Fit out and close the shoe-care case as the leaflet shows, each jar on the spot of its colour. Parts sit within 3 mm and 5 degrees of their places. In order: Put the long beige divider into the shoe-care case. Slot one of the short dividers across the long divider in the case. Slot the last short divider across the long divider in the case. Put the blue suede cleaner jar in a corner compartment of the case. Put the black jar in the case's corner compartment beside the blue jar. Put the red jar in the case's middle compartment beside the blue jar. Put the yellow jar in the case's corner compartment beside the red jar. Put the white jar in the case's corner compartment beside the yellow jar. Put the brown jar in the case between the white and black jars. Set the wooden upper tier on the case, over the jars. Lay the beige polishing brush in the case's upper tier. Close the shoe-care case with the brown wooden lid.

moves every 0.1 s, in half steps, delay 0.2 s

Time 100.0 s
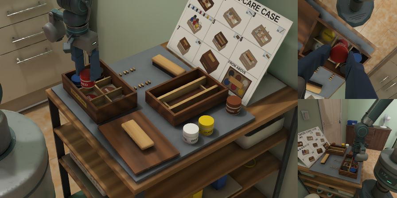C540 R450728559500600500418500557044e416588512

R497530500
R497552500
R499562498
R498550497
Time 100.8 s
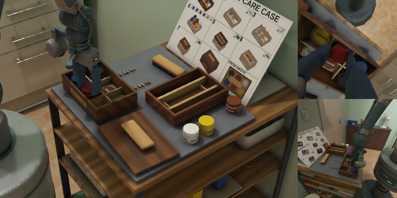C540 R450742559500600500418500557044e423594522

hold
hold
hold
hold
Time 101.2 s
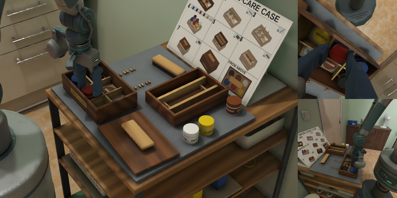C540 R451743559500600500418500557049e424595522

R496476498
R494452499
R496440498
R500446497500500500507
R513466494500496500500
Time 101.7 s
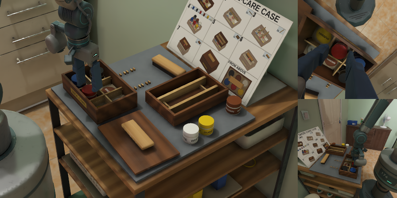C540 R450736559500600500418500557049e421592519

R528488488500492500500
R556498476500488500500
R582498465500482500500
R600498456500476500500
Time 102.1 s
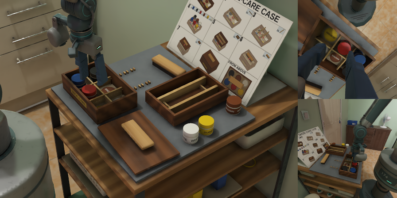C540 R455731558500600500416500554056e419590513

R607498453499474498500
R610498451499474498500
R610496452499474498500
R612498451499474498500
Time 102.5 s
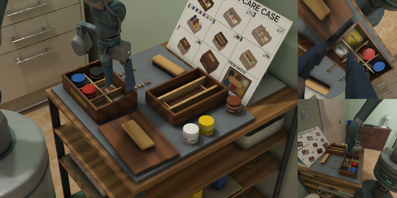C540 R476731549499600500408499539056e429592511

R613498453499474496500
R611498452499474496500
R610498453500474498500
R611498453500474498500
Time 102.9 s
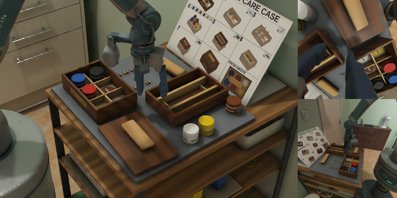C540 R500731539499600500402499520056e441597508

R611500453500474498500
R604506455500476496500
R593514458500478496500
R566518470498484498500
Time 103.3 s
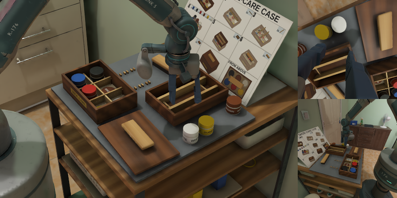C540 R524731529499600501400499501056e454604504

R541518482498490498500
R519510493
R504500496
hold
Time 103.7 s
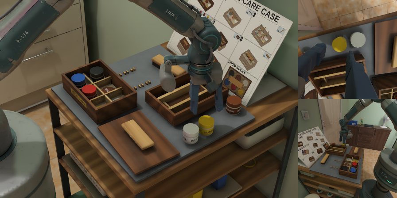C540 R537735524499600500400499491056e464613502

hold
R498514498
R498528498
R496530498
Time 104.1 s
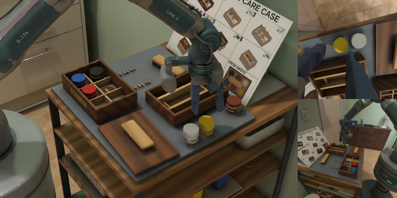C540 R538735524500600500400500491056e465613502

R498524500502500500500
R498520500
R500520498
R502512498
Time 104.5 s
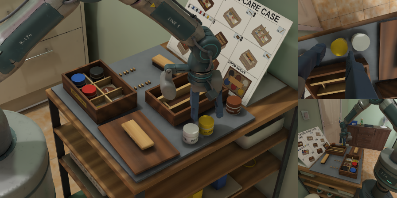C540 R538742524500600501400500491056e467616502

R502504498
hold
R498498498
R498498498500500500460
R498498500500500500460
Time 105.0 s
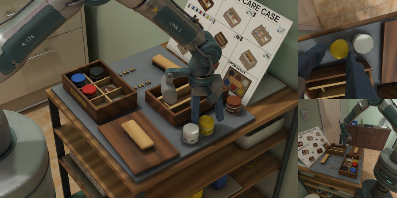C540 R538745524500600501400500491056e469618503

R498496500500500500460
hold
R498496498500500500460
R498498498500500498490
R498498498500500498490
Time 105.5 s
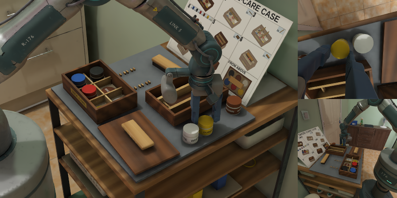C540 R538745524500600500400500491044e469618503

R498496498500500500490
hold
hold
hold
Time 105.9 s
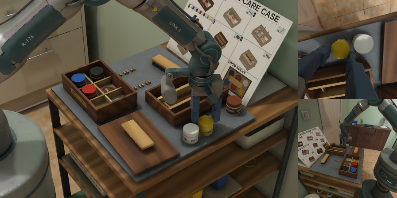C540 R538745524500600500400500491044e469618503

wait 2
R498474500
R496448500
R484414503
R465400505
R436416514
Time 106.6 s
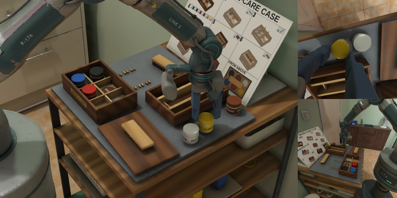C540 R538740524500600500400500491044e467615502

R412450522
R393478529
R385492530
R379498529
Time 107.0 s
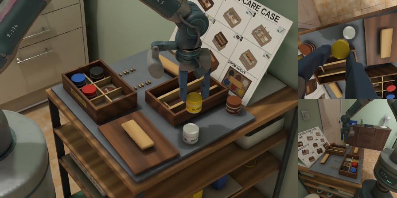C540 R526724527501600500400501491044e453603501

R379498529
R381498529
R381498529
R379498529
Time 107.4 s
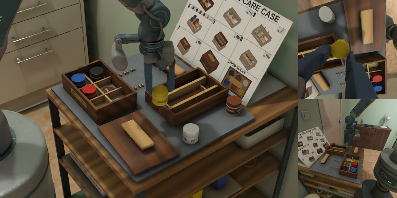C540 R501723534501600500400501491044e438594503

R381498529
R389506526
R400514523
R426518517
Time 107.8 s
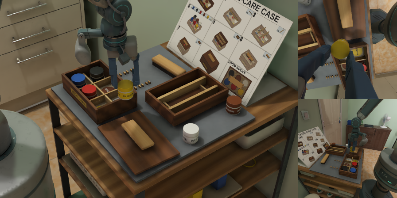C540 R476723540501600500400501491044e424588503

R453516512
R477508506
hold
R498498498
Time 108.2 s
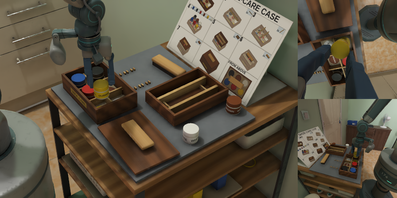C540 R460727544500600500400500491044e418587504

hold
hold
hold
R498512498
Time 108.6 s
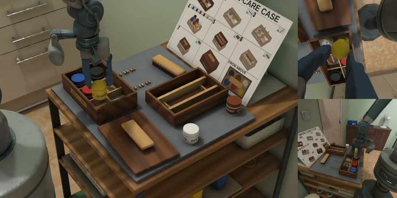C540 R459727545500600500400500491044e419587505

R498530500
R498552500
R498564498
R498552498
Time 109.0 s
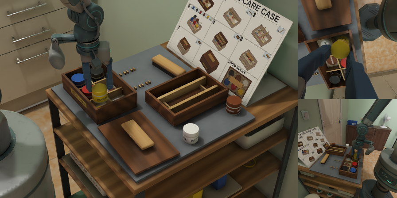C540 R459732545500600500400500491044e421588507

R498530498
R498510498
R498504498500500498510
R498500498500500500505
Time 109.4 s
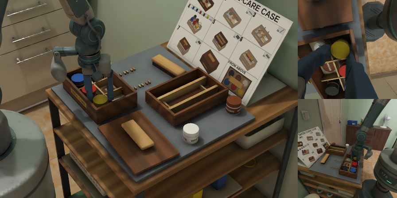C540 R459742545500600500400500491044e428593514

hold
hold
hold
hold
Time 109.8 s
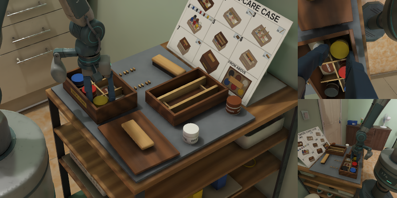C540 R459743545500600500400500491049e429593515

R498474500
R498452500
R496440498
R498446496500500500507
R513464491
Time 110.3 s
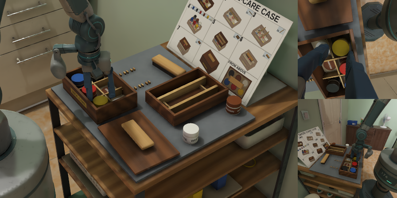C540 R459740545500600500400500491049e425591511

R530486485500498500500
R559498471500496500500
R584500458500494500500
R604498449500492500500
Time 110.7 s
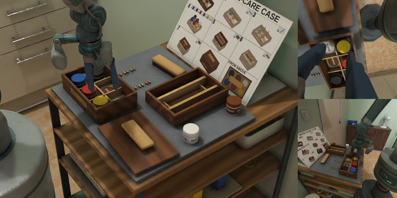C540 R462731543500600501400500490056e422588506

R613498445498490498500
R617498443498490498500
R616498443498492498500
R618498443498492498500
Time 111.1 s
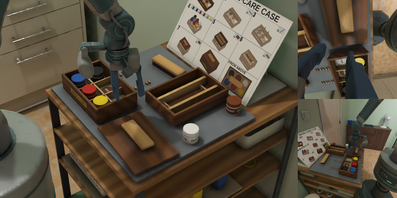C540 R483731534499600501401499484056e433591503

R616500445498490498500
R609506447500492498500
R597514450500492498500
R572518464
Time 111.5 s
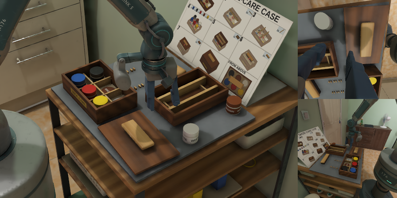C540 R505731524499600500402499479056e447598499

R545518478499496498500
R519510491
hold
hold
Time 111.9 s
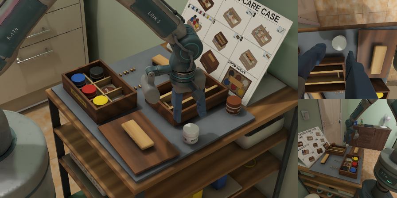C540 R525735515499600501404499474056e458605497

hold
R499514498
R499528498501500498500
R499530498
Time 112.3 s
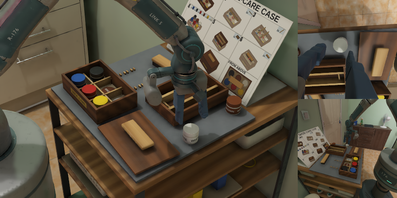C540 R525735514499600500404500473056e458606497

R496522499
R498520499
R500520500
R502514499
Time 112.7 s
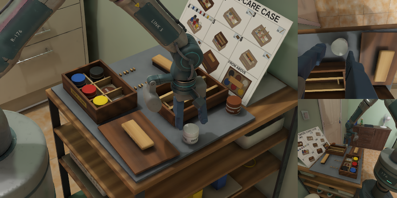C540 R525741514500600500404500473056e461608497

R502506499
hold
hold
R498496499500500500460
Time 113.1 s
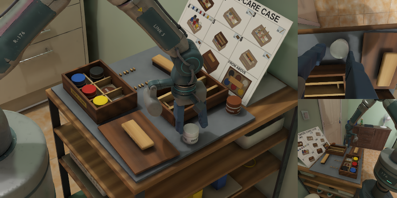C540 R526745514500600500404500473056e463610498

R498496499500500500460
R498498499500500500460
R499498498
R499498498500500500460
R499498498500500500490
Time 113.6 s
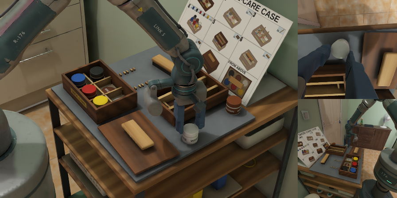C540 R526745514500600500404500473044e463610498

R499498498500500500490
R498498499501500498490
hold
hold
hold
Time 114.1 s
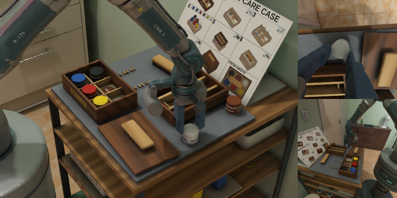C540 R526745514501600500404501473043e463610498

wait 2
R497474497
R496448499
R486414506500490500500
R469400516500476500500
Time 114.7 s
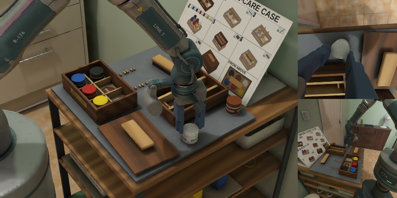C540 R526743514500600500404500473043e462609498

R441418534500456500500
R418452551499436502500
R402478562499422502500
R394492567499416502500
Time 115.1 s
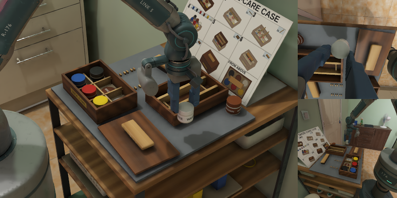C540 R520726518501600501410501457043e449599497

R389498567500412500500
R389500567501412502500
R398506563501418502500
R408514557501428502500
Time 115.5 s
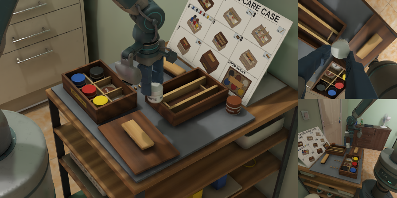C540 R501723531501600499444500417043e436593502

R431518541500446502500
R458516525502466502500
R480510510502484502500
hold
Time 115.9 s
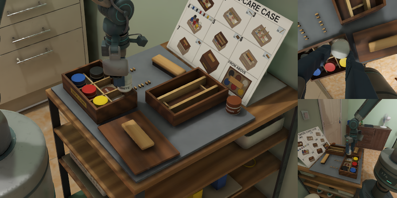C540 R479726544501600499501499400043e428590506

hold
hold
R498512500
R498530500
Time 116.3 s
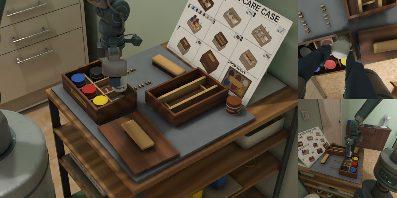C540 R477727546500600500509500400043e428591507

R498552498
R498562498
R498550498
R498530498
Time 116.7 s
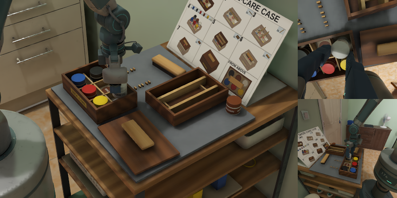C540 R477736546499600500508500400043e432593511

R496512498
R496504498500500498510
R498500498500500498505
hold
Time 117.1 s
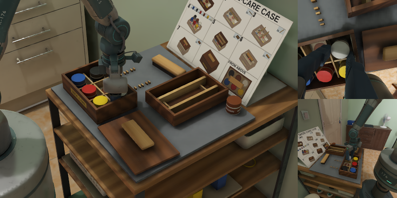C540 R476742546500600500508500400043e437597515

hold
hold
hold
hold
